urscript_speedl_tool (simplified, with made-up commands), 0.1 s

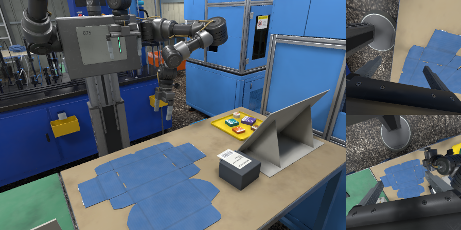R -206 177 989, 0 100 0, 89 0 45, 110. L -72 478 1030, -17 98 -8, 52 2 -85, 110. Base. Camera 633, -2 43 90, 100 4 0

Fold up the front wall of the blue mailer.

right: speedl(in_tool([-0.081, -0.014, 0.130, -0.12, 0.02, 1.66]), a=5)
right: rq_move(93)
left: speedl(in_tool([-0.063, 0.003, 0.034, 0.00, 0.01, 0.03]), a=5)
left: rq_move(93)
set_base([0.000, 0.000, 0.00])
